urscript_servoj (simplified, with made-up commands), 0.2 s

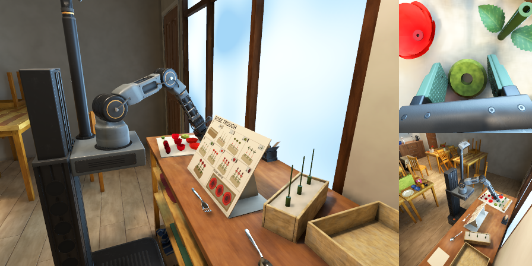R joints -22 63 83 108 11 59, 632 266 32, 50 40 -77, 63 -78 0, 61. Torso joints 577. Base. Camera 33 -1050 500, 37 88 -28, 92 -39 0
servoj([-0.3795, 1.0924, 1.4437, 1.8813, 0.1959, 1.0211])
rq_move(89)
set_torso([0.577])
set_base([0.000, 0.000, 0.0000])

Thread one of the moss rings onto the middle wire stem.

servoj([-0.3796, 1.0927, 1.4432, 1.8806, 0.1957, 1.0220])
rq_move(128)
set_base([0.000, 0.000, -0.0002])
